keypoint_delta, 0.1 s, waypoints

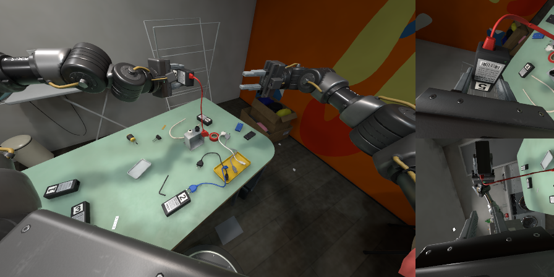R 126 198 459, -95 -8 -29, -7 100 -4, 32. L -101 208 526, 51 23 83, -8 97 -22, 50. Base. Head 14 46. Camera 613, 0 72 70, 100 0 0

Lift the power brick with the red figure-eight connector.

R500500500 L592507493516477501516495487 B500500500 E499500
